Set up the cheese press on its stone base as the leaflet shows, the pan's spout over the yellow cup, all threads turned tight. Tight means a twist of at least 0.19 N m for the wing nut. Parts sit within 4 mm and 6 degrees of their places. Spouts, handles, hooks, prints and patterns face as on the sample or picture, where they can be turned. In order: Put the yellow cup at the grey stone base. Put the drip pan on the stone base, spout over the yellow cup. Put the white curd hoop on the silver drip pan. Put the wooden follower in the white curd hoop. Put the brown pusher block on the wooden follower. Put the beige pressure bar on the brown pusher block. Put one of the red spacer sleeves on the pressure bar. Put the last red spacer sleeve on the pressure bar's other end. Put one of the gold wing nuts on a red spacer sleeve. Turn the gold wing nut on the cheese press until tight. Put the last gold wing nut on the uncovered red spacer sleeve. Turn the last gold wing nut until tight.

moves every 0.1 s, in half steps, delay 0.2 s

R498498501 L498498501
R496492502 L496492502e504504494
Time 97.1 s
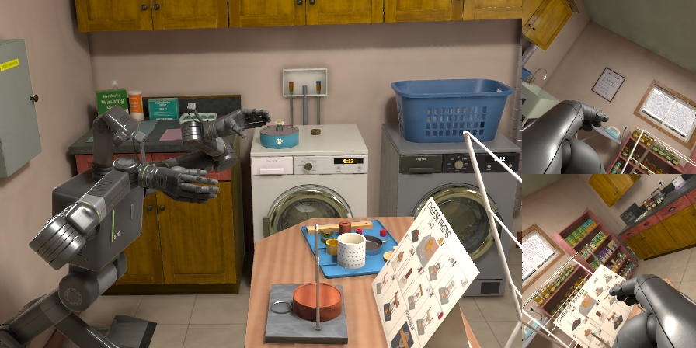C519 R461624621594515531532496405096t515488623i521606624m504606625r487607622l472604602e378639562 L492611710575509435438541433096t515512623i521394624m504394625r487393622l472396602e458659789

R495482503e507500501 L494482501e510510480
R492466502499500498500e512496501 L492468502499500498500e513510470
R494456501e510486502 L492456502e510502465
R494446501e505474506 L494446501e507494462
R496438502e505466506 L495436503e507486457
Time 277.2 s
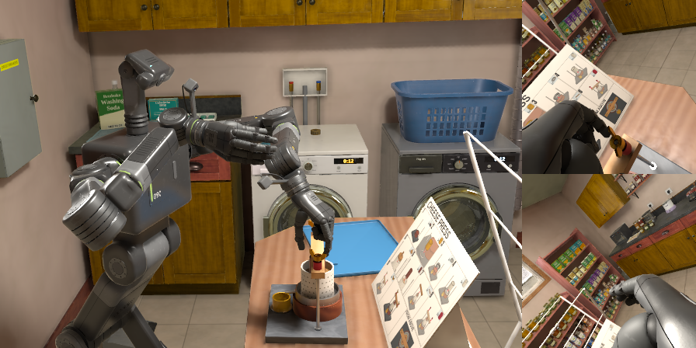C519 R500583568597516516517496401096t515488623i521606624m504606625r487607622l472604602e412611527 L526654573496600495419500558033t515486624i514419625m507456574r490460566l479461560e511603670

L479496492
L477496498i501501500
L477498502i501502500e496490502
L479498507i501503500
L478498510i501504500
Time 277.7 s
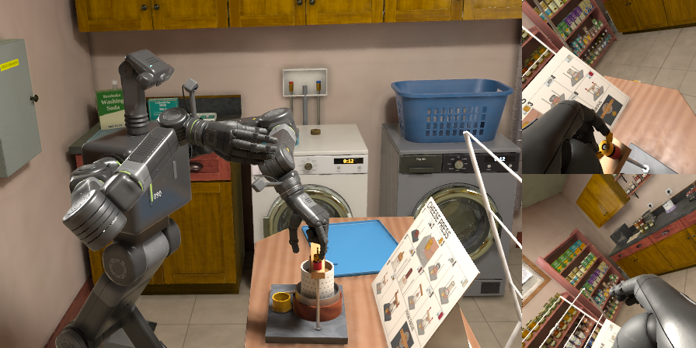C519 R500583568597515516517497401096t515488623i521606624m504606625r487607622l472604602e412611527 L521654571496600495418499557034t515486624i515417625m507456574r490460566l479461560e509602667

L481498516
L484498518i501505500
L489498523
L494498525i500504500
L498498525i499504500
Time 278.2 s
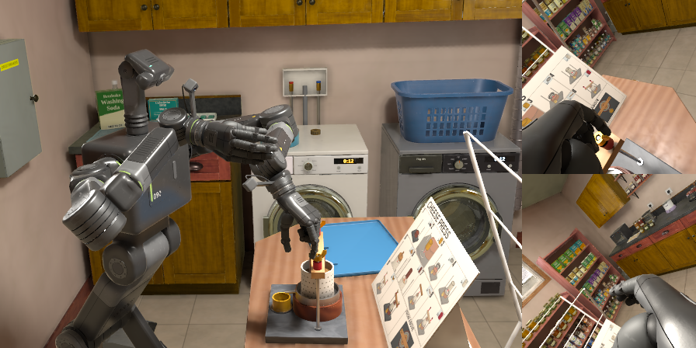C519 R500583568598515516517496401096t515488623i521606624m504606625r487607622l472604602e412611527 L517654573496600495418500558033t515486624i516419625m507456574r490460566l479461560e510600670

L503496525
L506496523
L512498521
L515498517i499500500
L517498514i499499500
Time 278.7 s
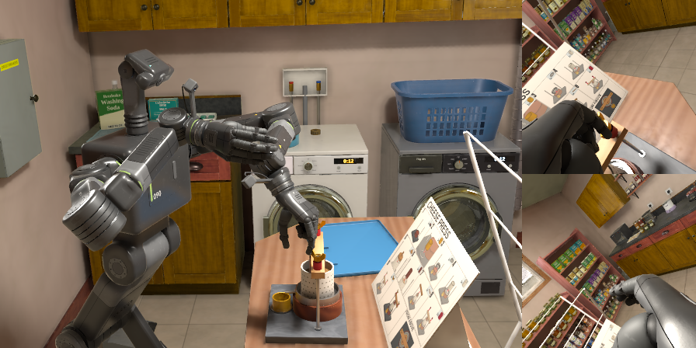C519 R500583568597515516517496401096t515488623i521606624m504606625r487607622l472604602e412611527 L517654578496600495418500558031t515486624i515423626m507456574r490460566l479461560e512600675

L520498510498498501500i499498500
L522498505i500497500
L522498501
L520498495i500496500
L515500491i499496500
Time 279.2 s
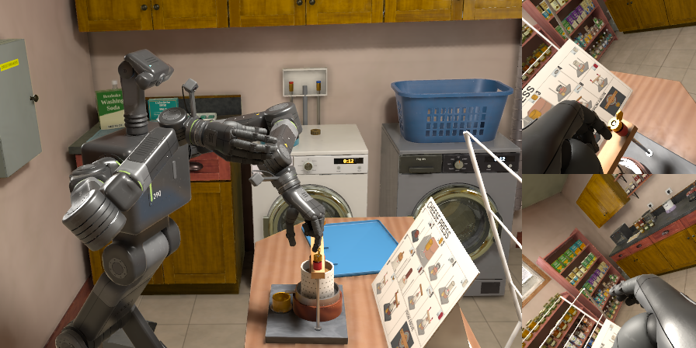C519 R500583568598515516517496401096t515488623i521606624m504606625r487607622l472604602e412611527 L522654580495600494418500557031t515485624i515424625m507456574r490460566l479461560e513601677

L514500487i499495499e493498485
L508498490
L504496494i500496500
L500498500
hold
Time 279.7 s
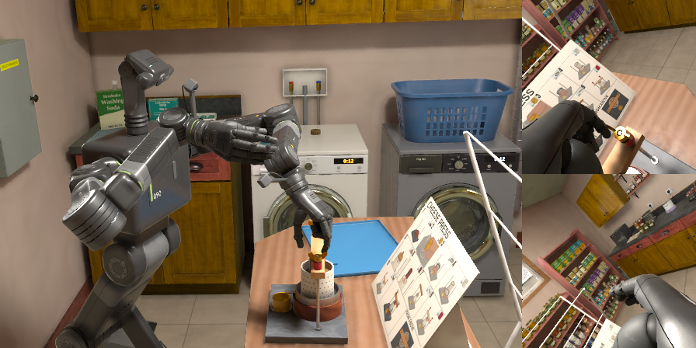C519 R500583568597516516517497401096t515488623i521606624m504606625r487607622l472604602e412611527 L526654577495600494418500557033t515485624i514420625m507456574r490460566l479461560e512601674

hold
hold
L499498494
L500498487i501500500
L498498481
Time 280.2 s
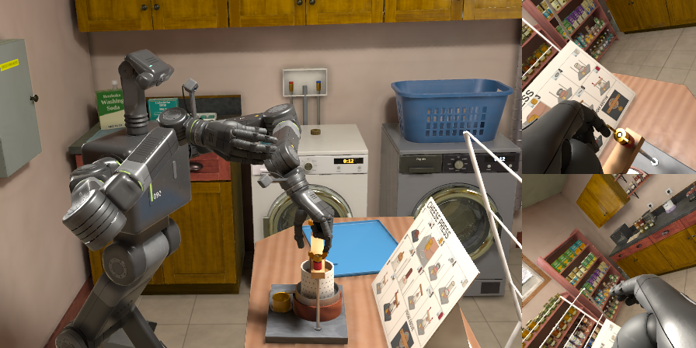C519 R500583568597515516517496401096t515488623i521606624m504606625r487607622l472604602e412611527 L526654577495600494418500557033t515485624i515419625m507456574r490460566l479461560e512601674

L495498480
L490498483i500500501
L484498485
L482496491499502498500
L480496494i501502500
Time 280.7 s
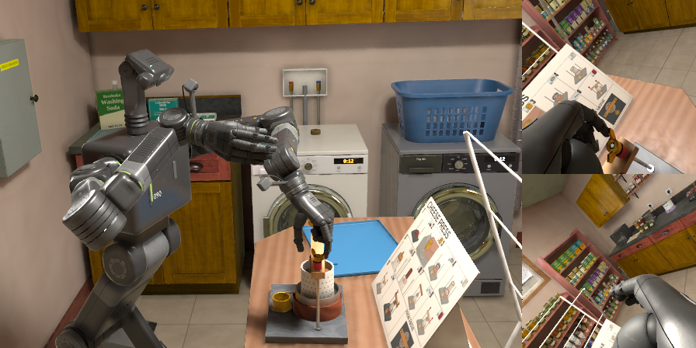C519 R500583568598516516517497401096t515488623i521606624m504606625r487607622l472604602e412611527 L525655572495600494418500557033t515486624i515419626m507456574r490460566l479461560e510602669

L477498498
L477498502
L477498508i501503499
L479498512i500503499
L482498517
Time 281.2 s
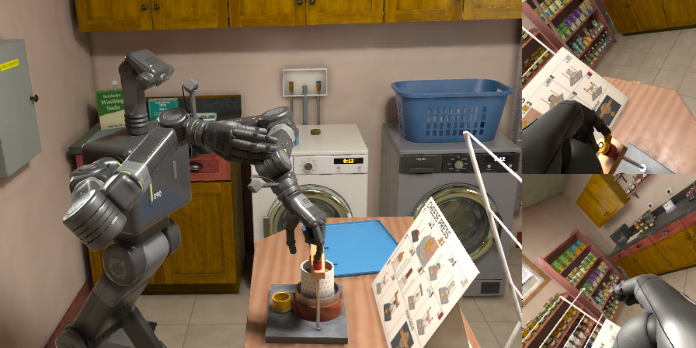C519 R500583568597515516517497401096t515488623i521606624m504606625r487607622l472604602e412611527 L520655571496600494418500557033t515486624i515419626m507456574r490460566l479461560e509602668

L485496520i500503500
L489496523
L494498525i500503500
L498498525i500503500
L505498524e506492517
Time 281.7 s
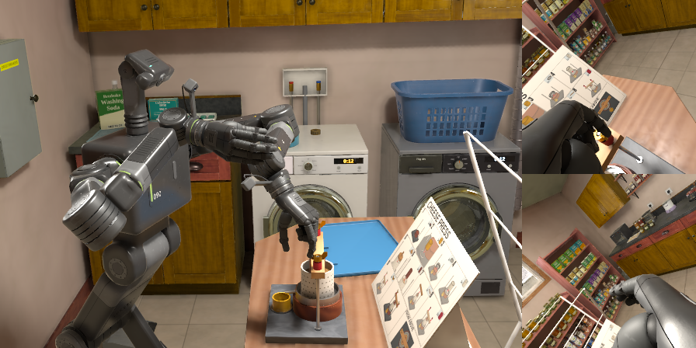C519 R500583568598515516517496401096t515488623i521606624m504606625r487607622l472604602e412611527 L517655575496600494418500558033t515486624i516421625m507456574r490460566l479461560e511601671

L508498523i499502500
L512498521
L516498517
L519498513i499499500
L519498509500502500500
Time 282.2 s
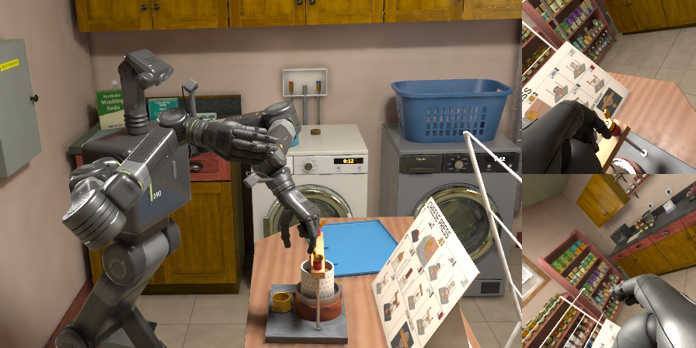C519 R500583568598515516517496401096t515488623i521606624m504606625r487607622l472604602e412611527 L519655579496600494418500558031t515486624i515423625m507456574r490460566l479461560e513600676

L522498505i499498500
L522498501i499497500
L520498495
L515500491i500496500
L514500487i500496500
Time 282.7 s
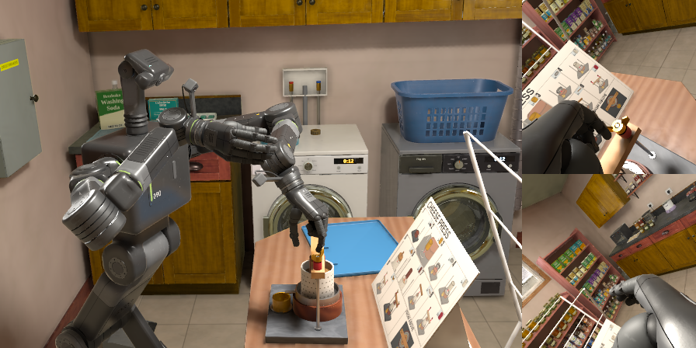C519 R500583568598515516517496401096t515488623i521606624m504606625r487607622l472604602e412611527 L524654580496600494419500558031t515485624i515423625m507456574r490460566l479461560e513601677

L509500482i500495500
L504498480
L500496480
L494496483500500500500
L488498484
